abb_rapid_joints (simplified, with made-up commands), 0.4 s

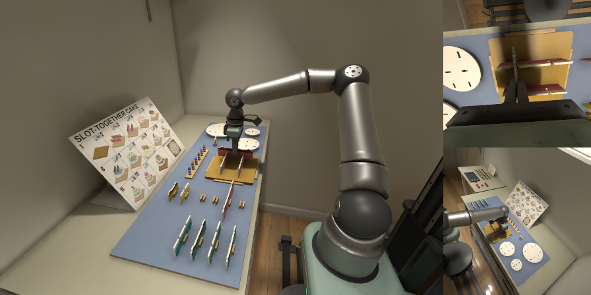R joints 95 49 83 106 -51 74 3, 405 -308 72, 1 0 -100, 2 100 0, 3. Torso joints 420. Base. Camera 274 419 518, 22 -84 -50, -97 -23 -3
MoveAbsJ [95.5,48.9,83.2,105.7,-51.1,74.4,3.4], v10, fine, tool0;
g_MoveTo 2.8;
Set_torso [420.4];
Set_base [0.0,0.0,0.0];

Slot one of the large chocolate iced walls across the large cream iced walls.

MoveAbsJ [94.9,49.3,82.3,105.9,-51.6,73.8,3.7], v20, fine, tool0;
g_MoveTo 0.0;
